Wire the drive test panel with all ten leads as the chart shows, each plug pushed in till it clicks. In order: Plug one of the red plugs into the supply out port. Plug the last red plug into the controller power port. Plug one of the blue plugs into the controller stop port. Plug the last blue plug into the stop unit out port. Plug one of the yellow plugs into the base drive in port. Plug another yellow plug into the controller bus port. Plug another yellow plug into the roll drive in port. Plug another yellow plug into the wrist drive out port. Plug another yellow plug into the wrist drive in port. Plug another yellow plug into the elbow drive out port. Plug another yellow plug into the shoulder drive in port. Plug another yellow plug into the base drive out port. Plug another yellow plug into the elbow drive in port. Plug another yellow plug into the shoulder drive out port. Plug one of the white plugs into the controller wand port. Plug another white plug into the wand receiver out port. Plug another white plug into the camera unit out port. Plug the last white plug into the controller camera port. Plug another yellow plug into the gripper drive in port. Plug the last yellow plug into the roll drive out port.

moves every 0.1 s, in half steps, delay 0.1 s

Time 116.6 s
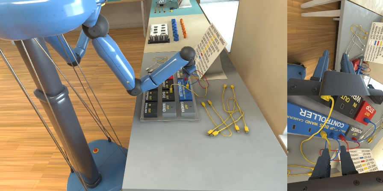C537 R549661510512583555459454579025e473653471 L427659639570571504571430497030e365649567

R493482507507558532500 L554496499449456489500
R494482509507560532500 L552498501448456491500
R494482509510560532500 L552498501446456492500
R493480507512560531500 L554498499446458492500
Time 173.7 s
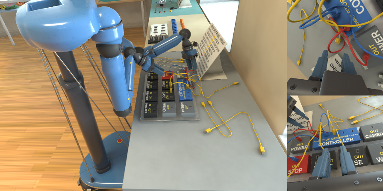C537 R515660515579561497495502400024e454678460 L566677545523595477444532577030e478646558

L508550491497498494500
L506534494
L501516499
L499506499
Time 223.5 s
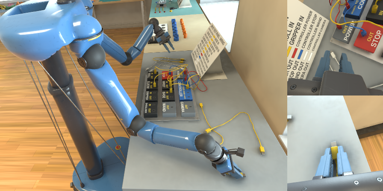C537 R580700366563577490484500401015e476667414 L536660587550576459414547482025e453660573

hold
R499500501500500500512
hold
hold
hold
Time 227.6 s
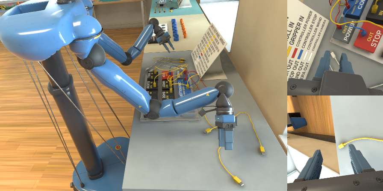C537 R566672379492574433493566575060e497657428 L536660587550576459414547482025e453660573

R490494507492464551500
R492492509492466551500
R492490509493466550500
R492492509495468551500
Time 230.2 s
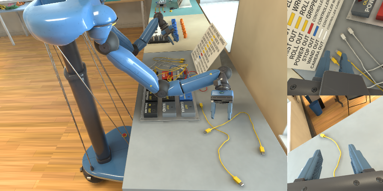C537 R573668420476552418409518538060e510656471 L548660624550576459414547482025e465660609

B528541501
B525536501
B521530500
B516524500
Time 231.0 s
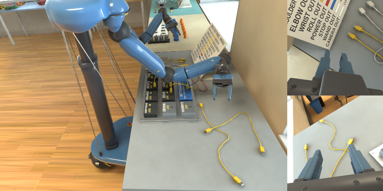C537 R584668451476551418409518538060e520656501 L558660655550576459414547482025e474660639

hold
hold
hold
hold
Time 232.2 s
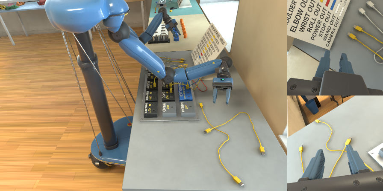C537 R581673447469552421412515544043e520655499 L558660654550576459414547482025e474660639

R463580455507528510500
R474556469507518507500
R486528486506510503500
R493510496
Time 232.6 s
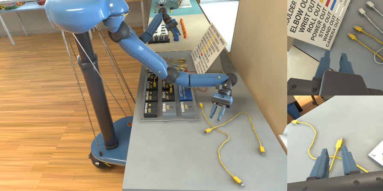C537 R574690438451553431421506561030e524651492 L558660654550576459414547482025e474660639

hold
R500498500500500500500
hold
hold
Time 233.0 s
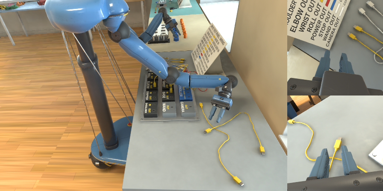C537 R573691438449554433422505563030e524651492 L558660654550576459414547482025e474660639

R497502494499502501500
R490506487500504503500
R476512473500508506500
R466518464500512508500
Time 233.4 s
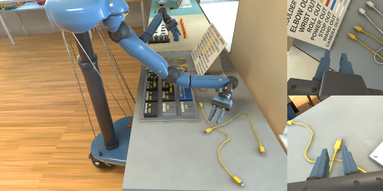C537 R572692436448553433423504564030e525650491 L558660654550576459414547482025e474660639

R466524464501512507500
R474526472500508506500
R484522485
R491516494
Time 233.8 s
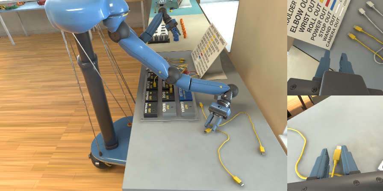C537 R565697429440550438428500570030e526648486 L558660654550576459414547482025e474660639

R496508499
hold
R500500500500500500470
R500500500
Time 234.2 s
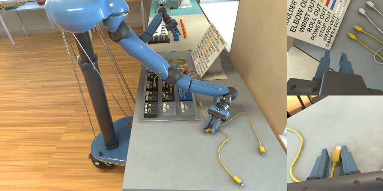C537 R564699428439550438428500570030e525648485 L558660654550576459414547482025e474660639

hold
hold
hold
hold
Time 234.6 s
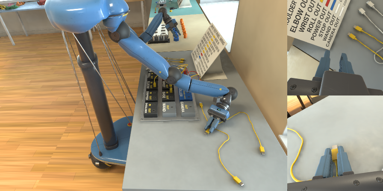C537 R564699428439549438429500570015e526648485 L558660654550576459414547482025e474660639

hold
hold
R501480499500496497500 L498498490503500500500
R501460499499490493500 L498498476507498499500
R499442499493486487500 L497496446516496498500
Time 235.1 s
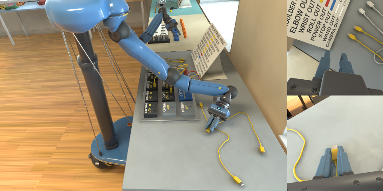C537 R564696428442551436427501568015e524650486 L558660653551577461414548483025e474660639

R497428500490486482500 L495494417524496498500
R497440500488498475500 L493492393531494497500
R497468500487514465500 L493492373537492497500
R499488499484526456500 L494492371537492497500
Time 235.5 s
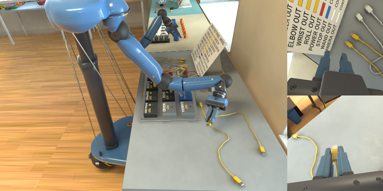C537 R564683428454555430426520564015e515659489 L556658633554582479416553489025e472665626

R501492499484532451500 L494494386534494497500
R503492500484534448500 L495496419524496498500
R499490501485536446500 L497496458513498498500
R497490503487536448500 L498498484506498500500
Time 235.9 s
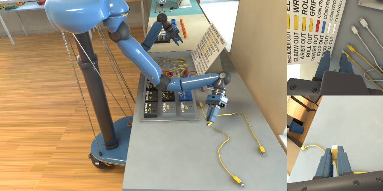C537 R564682428460563433457551574015e513660489 L555657611556583500417556498025e470669610

R500492503488538449500
R501494501488540449500 L500500500
R501492499488540449500
R500492497490540451500
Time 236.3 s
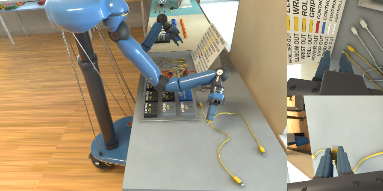C537 R564680428467571438504567574015e511661488 L555657610556583502417556498025e470669608

R500492500491540452500
R499494501491542452500
R499494501494542452500
R500492500495542453500
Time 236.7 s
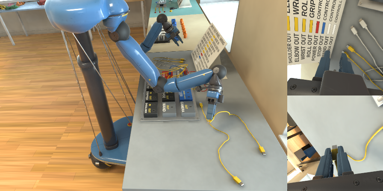C537 R564679428476577441551562560015e508663487 L555657610556583502417556498025e470669608

R500492500495544453500
R500492500497544452500
R500492500498544453500
R500492500499546455500
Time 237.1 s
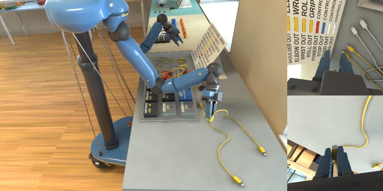C537 R564677428486582445586538535015e506664486 L555657610556583502417556498025e470669608

R500492500501546456500
R500494500501540459500
R500494500501534465500
R500496500501524476500
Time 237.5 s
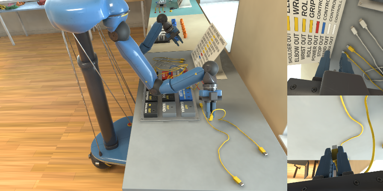C537 R564676428496585448600507504015e503665486 L555657610556583502417556498025e470669608

R500498500501514487500
hold
hold
hold
hold
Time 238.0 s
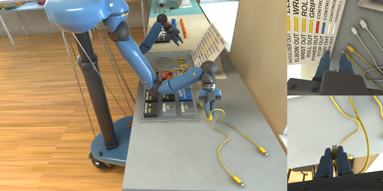C537 R564675428499586449600498495015e502666485 L555657610556583502417556498025e470669608

hold
L499500501
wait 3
B499502500
B495508500
B490515500
B485521500
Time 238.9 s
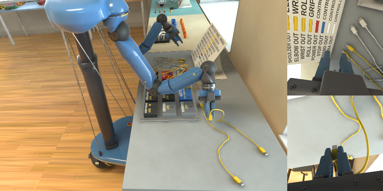C537 R564676429499586449600498495015e501666487 L554657611556583502417556498025e469669609

B481526500
B477532500
B474537500
B472541500
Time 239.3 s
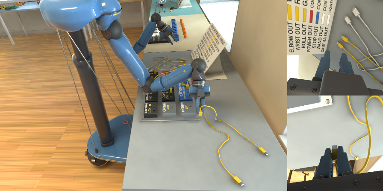C537 R552675438499586449600498495015e490666495 L543657620556583502417556498025e458669618

B470543500
B469545500
B468546500
B468546500
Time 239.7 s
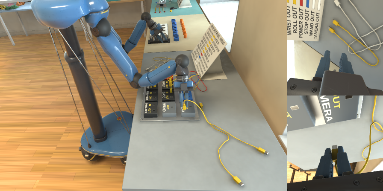C537 R534675453499586449600498495015e472666510 L525657634556583502417556498025e440669632

B468545500
B470544500
B472541500
B475536500
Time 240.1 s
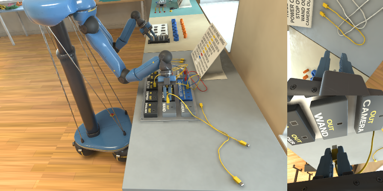C537 R515675468499586449600498495015e453666525 L505657650556583502417556498025e420669648

B478531500
R503502497 B482526500
B486520499
B490514500
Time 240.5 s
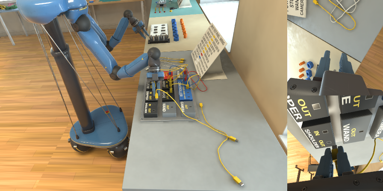C537 R501675480499586449600498495015e439666536 L491657661556583501417556498025e407669659

B494508500
hold
hold
hold
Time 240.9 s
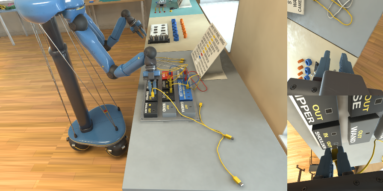C537 R497675482499586449600498495015e435666539 L487657664556583501417556498025e403669662

hold
hold
hold
hold
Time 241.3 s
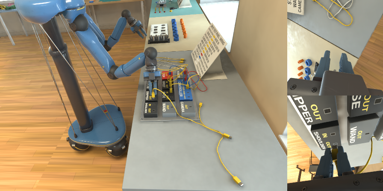C537 R498675482499586449600498495015e435666539 L488657664556583502417556498025e403669662

hold
hold
R501518496501502501500
R501532493504504504500
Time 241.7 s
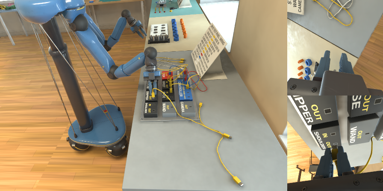C537 R497675482499586449600498495015e435666539 L488657664556583502417556498025e403669662

R500524494
hold
hold
hold
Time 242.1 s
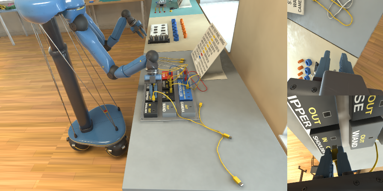C537 R498680481496587451600500493015e435666539 L488657664556583502417556498025e403669662

hold
R499514499
R499526499
R499526501
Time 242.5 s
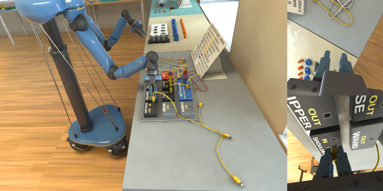C537 R498682481496587451600500493015e435666539 L488657664556583502417556498025e403669662

R499522501
R499520501
R499516501
R500512500
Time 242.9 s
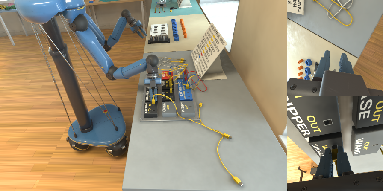C537 R497687481496587451600500493015e433667540 L488657664556583502417556498025e403669662

hold
hold
hold
R499504499
hold
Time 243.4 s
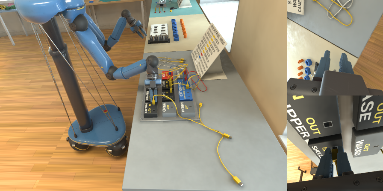C537 R498688481497587450600500493015e432668540 L488657664556583502417556498025e403669662

hold
R500510500501500501500
R500516500503500503500
R499522499504500504500
R499526499
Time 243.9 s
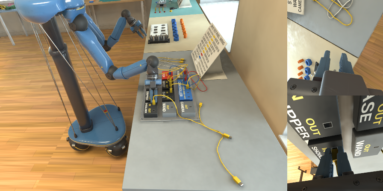C537 R498689481496587450600501493015e432667540 L488657664556583501417556498025e403669662

hold
R499518499
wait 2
R499508499
R499498499504500504510
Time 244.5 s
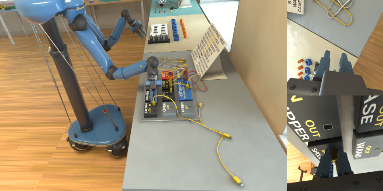C537 R498690481496587450600501493015e432668540 L487657664556583501417556498025e403669662

R499496499503500503507
hold
hold
hold
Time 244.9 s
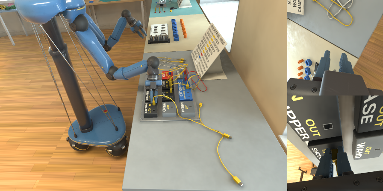C537 R498690481495587452600502493015e433667540 L488657664556583502417556498025e403669662

hold
hold
hold
R501484507500500500538 L496500510
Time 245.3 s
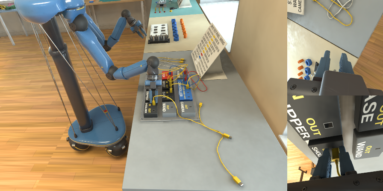C537 R497689481495587452600502493022e433667540 L488657664556583502417556498025e403669662

R502466516 L490500527
R502444524497498497500 L481500560500500497500
R502426527494496494500 L473500591
R500426523490490493500 L469500606500500497500
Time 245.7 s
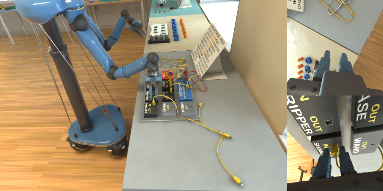C537 R498682484496587451600501494022e434667540 L486657670557582502418557498025e401670665

R503442523487480493500 L469498601501500496500
R507468535489468503500 L478498568
R510490552490458516500 L490500535
R515500565488450524500 L497500514
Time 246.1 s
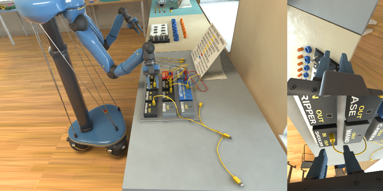C537 R499669490507583445600499510044e434668544 L480657691559581502419559498025e397671673

R516502575486444528500
R516498580486440528500
R516498580486440528500
R515498579483442528500
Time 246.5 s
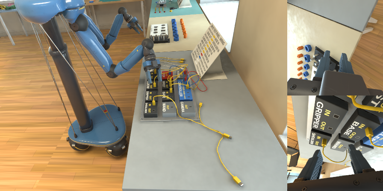C537 R503669507515579441585521549060e430670552 L480657693558581502419558499025e397671674

R516500580482442530500
R518500579482442530500
R518500579481444529500
R516498580478444529500
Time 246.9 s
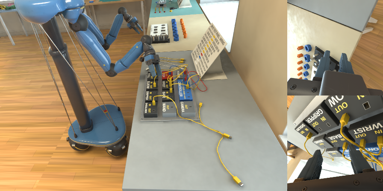C537 R506669525524576439548545575060e427671558 L479657693558581502419559498025e397671674

R515498579478442529500
R515500579478444529500
R518498579476444527500
R518498579473444527500
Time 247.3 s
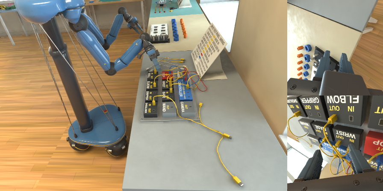C537 R511669545536571439496566575060e425672566 L479657693558581502419559498025e397671674

R516500580473446527500
R516498580472446526500
R516498578469446526500
R516500578469446526500
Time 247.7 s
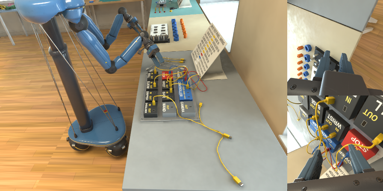C537 R514669561546567442458574553060e425672570 L479657693558581502419558498025e397671674

R516498580468446524500
R516498580466446523500
R516498580465446522500
R515498579465448522500
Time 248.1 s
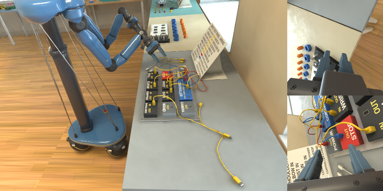C537 R518668578556563446430571510060e424671575 L479657693558581502419558498025e397671674

R516498578463448520500
R518498579462448519500
R516500580461450517500
R516500580459450516500
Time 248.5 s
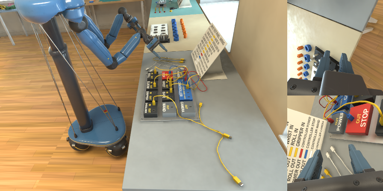C537 R522668596567558454426554461060e425669581 L479657693558581502419558498025e397671674

R516498580459450516500
R515498579458450515500
R515498576458450512500
R513498569460456509500
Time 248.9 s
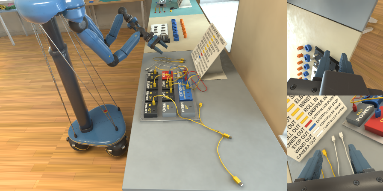C537 R526668616577553464447522418060e426666588 L479657693558581502419558498025e397671674

R512498559468464507500
R509498540479476504500
R504500518489488503500
hold
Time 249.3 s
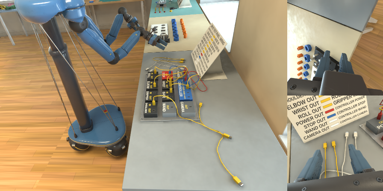C537 R529668627582550471466502406060e427665591 L479657693558581502419558498025e397671674

R499498501
hold
hold
hold
B501496499
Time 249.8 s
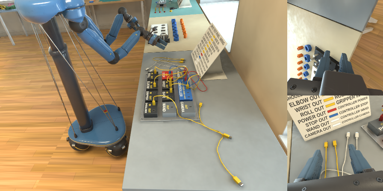C537 R529668628582550472468500405060e427665591 L479657693558581502419559498025e397671674

B502489496
B502481493
B503474490
B505467488
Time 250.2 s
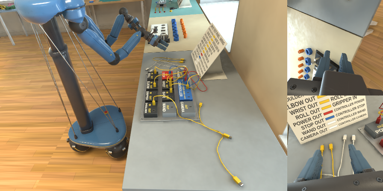C537 R531668620581550470466500406060e429665586 L483657686559581501419559499025e400671669

B506461485
B506454483
B507449481
B508444479
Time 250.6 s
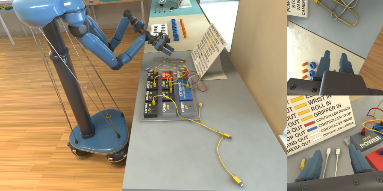C537 R540668595580550467462500408060e435665567 L495657663559581498419559503025e410671651

B508440478
B508436477
B508434475
B509432474
